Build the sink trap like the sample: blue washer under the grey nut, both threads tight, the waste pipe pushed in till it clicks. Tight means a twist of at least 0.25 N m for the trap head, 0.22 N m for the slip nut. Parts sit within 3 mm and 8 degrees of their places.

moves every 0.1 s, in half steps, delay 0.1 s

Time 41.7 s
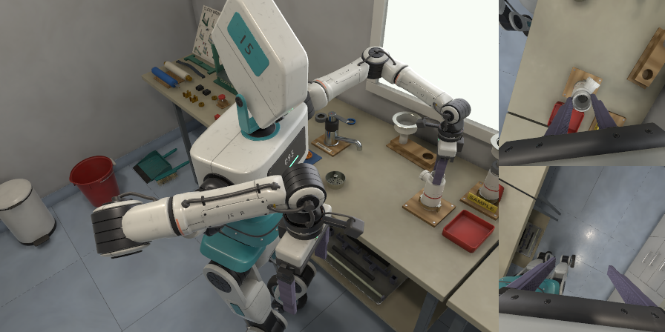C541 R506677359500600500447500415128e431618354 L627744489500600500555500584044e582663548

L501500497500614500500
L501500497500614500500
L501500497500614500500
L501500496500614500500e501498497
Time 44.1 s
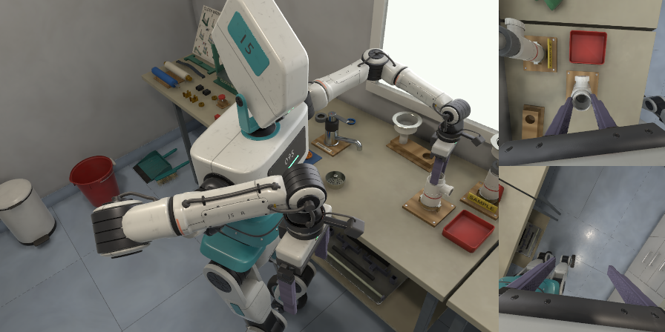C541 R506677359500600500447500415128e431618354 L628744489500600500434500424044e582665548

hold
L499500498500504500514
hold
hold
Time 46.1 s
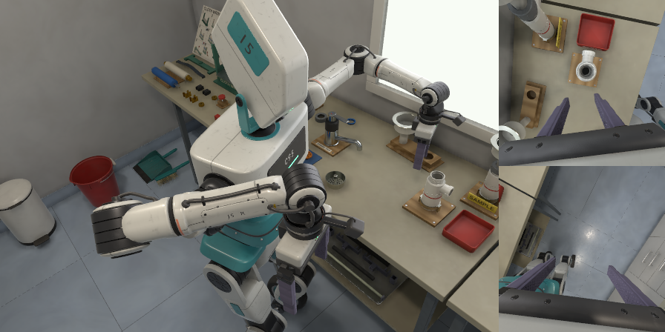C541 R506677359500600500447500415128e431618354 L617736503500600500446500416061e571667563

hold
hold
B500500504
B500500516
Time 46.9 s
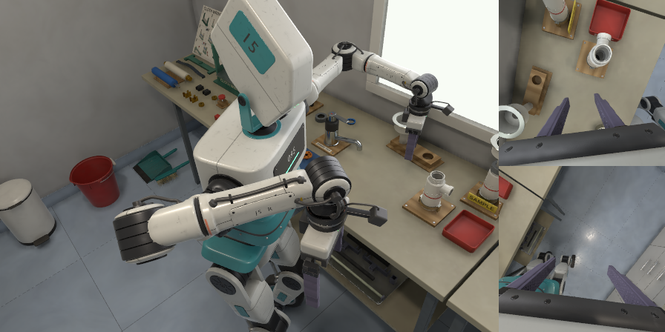C541 R520677365500600500459500409128e447618349 L610737522500600500458500409061e557667575

R501500502 B500500565
B500500560
R500500500 B500500550
R499500498 B500500537
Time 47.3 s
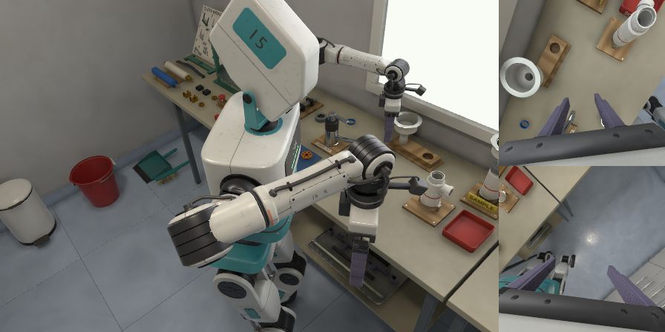C541 R538677376500600500476500403128e469618347 L597737547500600500475500403061e535667589

L501500497 B500500520
R499500498
R497500497 L501500497
hold
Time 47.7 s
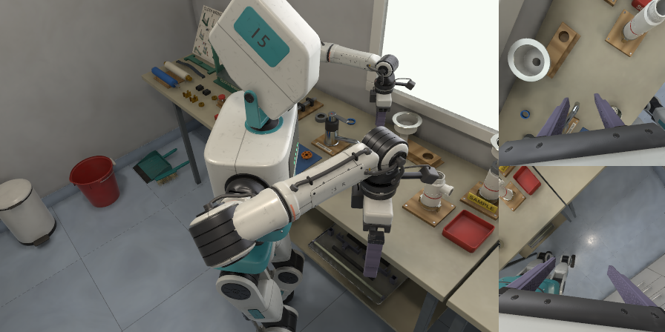C541 R540677378500600500480500402128e473618346 L594737551500600500479500402061e531667591

R500500500
hold
hold
hold
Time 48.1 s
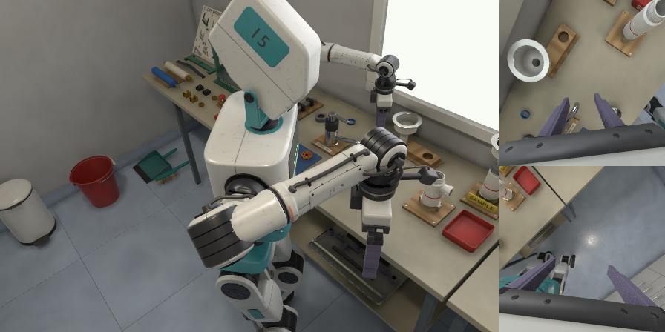C541 R540677378500600500480500402128e472618346 L594737551500600500479500402061e531667591

L499504515500494500500
L496508533500486500500
L493512555500478500500
L491516573500470500500
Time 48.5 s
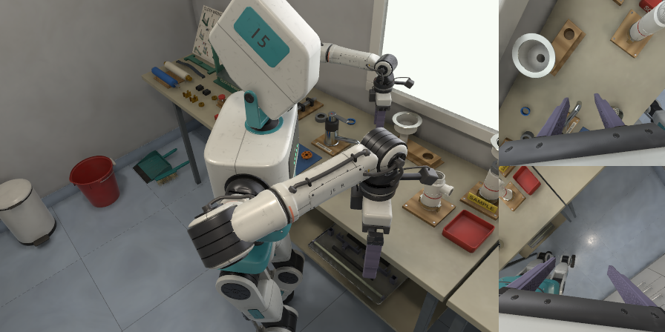C541 R540677377500600500480500402128e472618346 L594738557500600500488500401061e527668593

L488522590500460500500
L489526605500454500500
L488526614500454500500
L488526614502454499500
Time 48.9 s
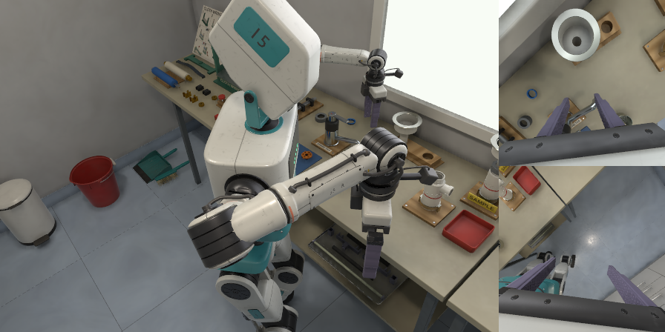C541 R540677378500600500480500402128e472618346 L591743580500600499521499402061e518672596

L486528615502452499500
L488530614500450500500
L489538611500452500500
L488544608502452499500
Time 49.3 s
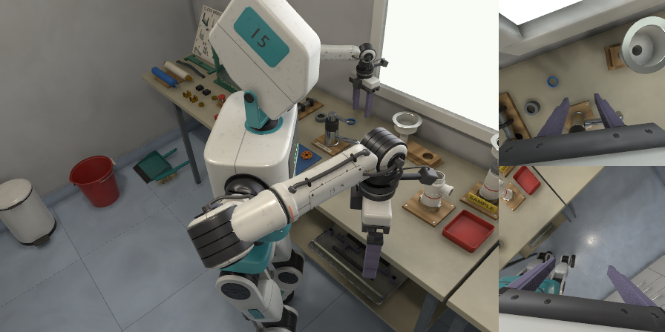C541 R540677378500600500480500402128e472618346 L588750605500600499555499416061e514673597

L489554599502454499500
L489564588502456499500
L494566565502460499500
L498564543502468499500
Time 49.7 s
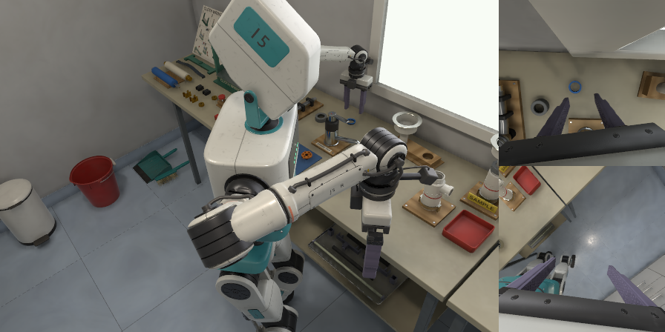C541 R540677378500600500480500402128e472618346 L586764624500600499580499440061e520673595

L499552522502478499500
L499536509502484499500
L501518502
hold
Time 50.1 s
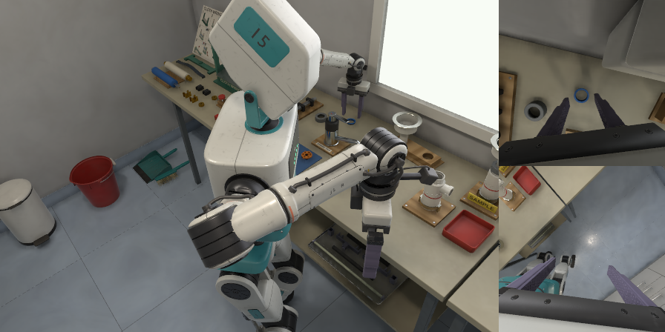C541 R540677378500600500480500402128e472618346 L585772627500600500587500450061e525675593

hold
L498510501
L498522501
L498530501
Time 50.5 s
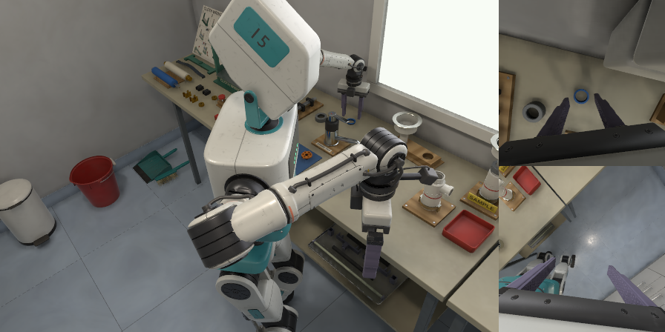C541 R540677378500600500480500402128e472618346 L585774627500600500587500450061e526675593

L500530500
L500524500
L500518500
L500510500
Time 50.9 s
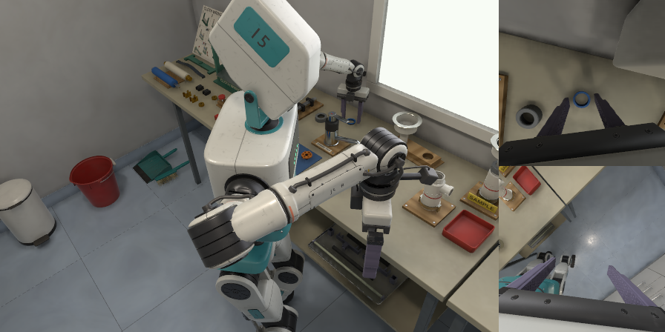C541 R540677378500600500480500402128e472618346 L585780627500600500587500450061e528677592

hold
hold
L500500500500500500476
hold
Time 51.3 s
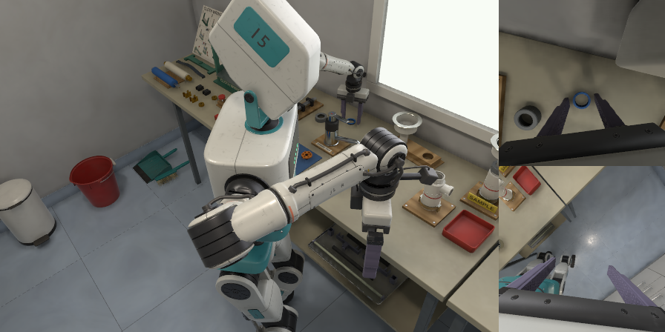C541 R540677378500600500480500402128e472618346 L585780627500600500587500450061e529677592

hold
hold
hold
hold
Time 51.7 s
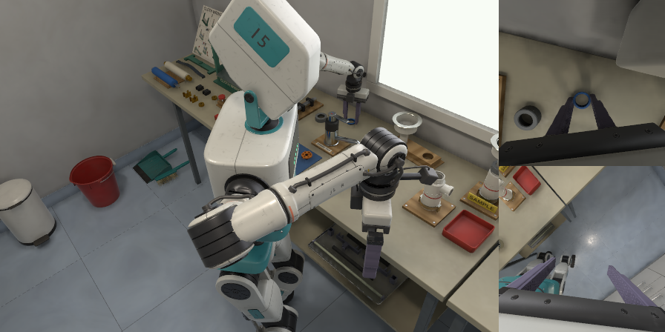C541 R540677378500600500480500402128e472618346 L585780627500600500587500450042e529677592

hold
L500500500500500500494
hold
hold
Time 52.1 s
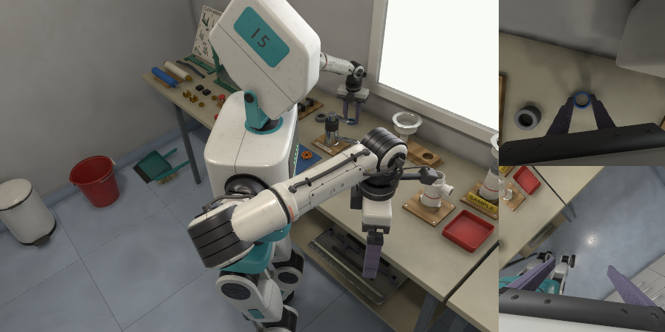C541 R540677378500600500480500402128e472618346 L585780627500600500587500450042e529677592

L500482500
L501462497
L503442489
L507426477
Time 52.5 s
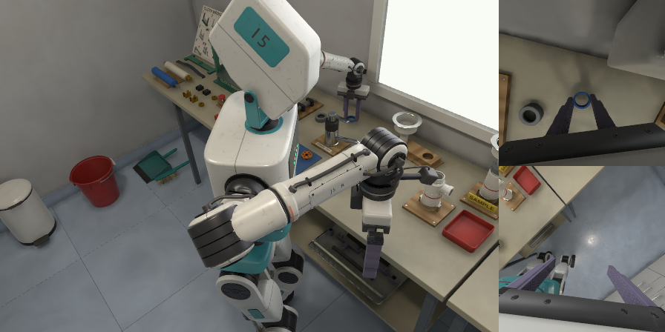C541 R540677378500600500480500402128e472618346 L585773626500600500587500450042e524675594

L514416453
L521414430
L527426411
L531442397
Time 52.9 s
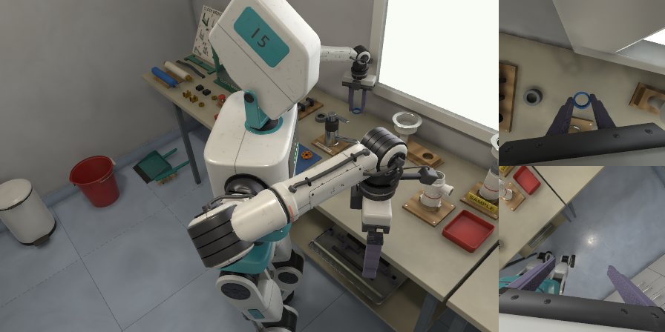C541 R540677377500600500480500402128e472618346 L590755612501600501587500450042e517672596

L534458387
L537470384
L536476382
Re500500500 L536480382e549484482
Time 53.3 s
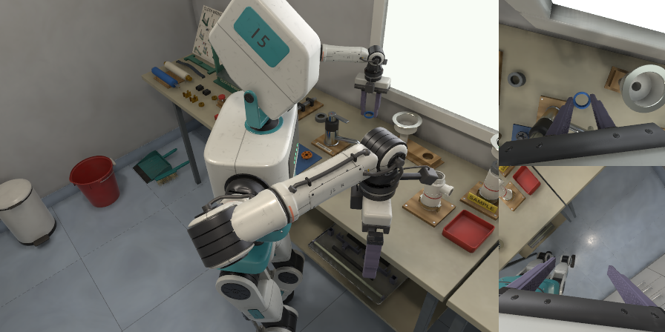C541 R540677378500600500480500402128e472618346 L598747587500600501587500450042e523671594

L536480382
L537478384
L535482383
L536480382
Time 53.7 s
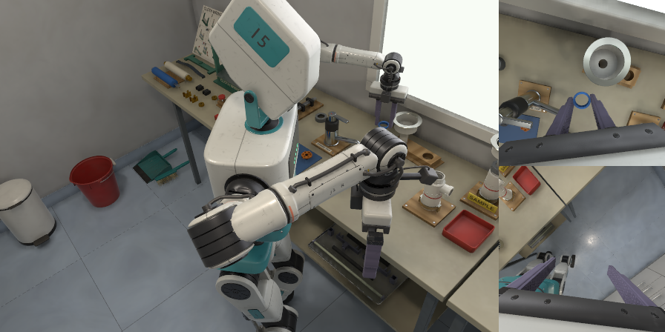C541 R540677378500600500480500402128e472618346 L606743561500600500587500450042e536668588

L536480382
L536478382e568476445
L535480385500502500500
L537478384
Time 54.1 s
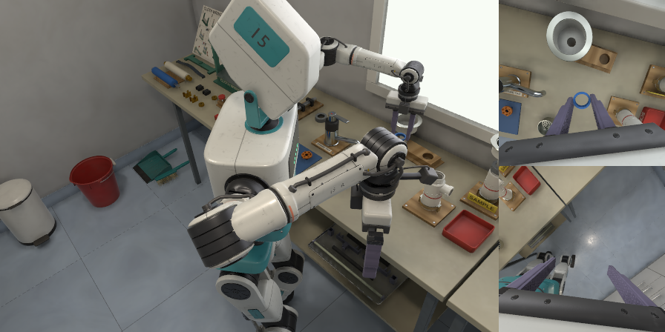C541 R540677378500600500480500402128e472618346 L614738535500600501586501449042e551663576

L536482382
L536482382
L535484385
L535486389
